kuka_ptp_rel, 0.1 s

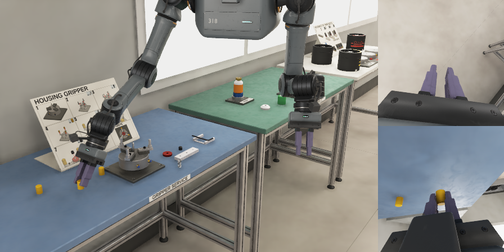R joints 17 18 -11 65 -7 -49 -145, 628 -366 61, 54 -17 -83, 29 96 0, 20. L joints -10 -4 20 121 -34 -84 -153, 427 331 188, 42 9 -90, 22 -98 0, 22. Torso joints 633. Base. Camera 1638 402 727, -87 -33 -36, -35 94 -1

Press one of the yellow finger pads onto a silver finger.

R: PTP_REL {A1 -3.76, A2 0.82, A3 0.86, A4 6.65, A5 -1.57, A6 -2.53, A7 1.00}
R: GRIP(0.2)
